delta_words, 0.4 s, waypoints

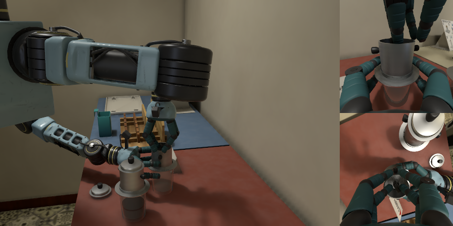R -27 340 715, -3 99 -17, -99 0 16, 11, tips 18 -14 131, 19 13 131, -19 14 131, -19 -16 131. L -30 408 734, 96 4 -28, -28 0 -96, 55, tips 19 36 131, 19 -36 131, -19 -39 131, -19 41 131. Base. Camera 498, 0 32 95, 100 0 0

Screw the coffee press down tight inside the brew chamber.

R right 13 up 12 away 3 ccw 44 open 9t500496500i500505500m500505499r500497501 L away 1 tipaway 0 close 15t500481496i502530492m502531492r502470494 B501500501
